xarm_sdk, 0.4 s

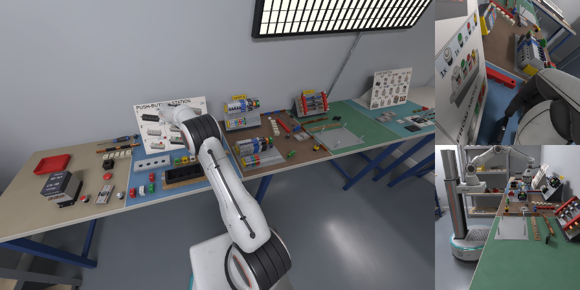R 715 16 892, 0 0 -100, -32 -95 0, 33, tips 21 29 176, 21 104 178, 9 62 105, -14 57 94, -30 56 85. Base. Head -19 45. Camera 20 131 1587, 67 -23 -71, -32 -95 0
arm.set_servo_cartesian([714.8, 16.5, 892.0, -179.9, -0.2, -18.4])
arm.set_gripper_position(206)
arm.move_thumb(21.2, 28.6, 176.1)
arm.move_index(21.1, 104.3, 177.7)
arm.move_middle(9.1, 61.5, 105.2)
arm.move_ring(-14.4, 57.3, 93.7)
arm.move_little(-30.2, 55.6, 84.9)
base.move(0.0, 0.0, 0.0)
head.move(-18.9, 44.9)

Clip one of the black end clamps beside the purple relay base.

arm.set_servo_cartesian([714.5, 16.3, 892.1, -179.9, -0.3, -18.4])
arm.set_gripper_position(169)
arm.move_thumb(21.2, 32.6, 176.1)
arm.move_index(21.1, 100.3, 177.7)
arm.move_middle(9.0, 62.3, 105.1)
arm.move_ring(-14.4, 57.3, 93.8)
arm.move_little(-29.8, 55.6, 84.9)
base.move(0.1, -0.1, 0.0)
head.move(-18.7, 44.9)
